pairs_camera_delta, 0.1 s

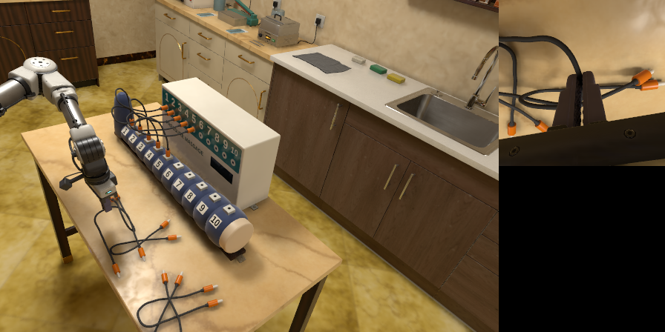R -437 124 1099, -6 75 66, -69 -51 52, 5. Base. Camera 1687, 13 -79 -59

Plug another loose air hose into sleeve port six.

position x=+17 y=-25 z=-17 rotation rx=+0.1 ry=-0.1 rz=+0.1 grip=-5
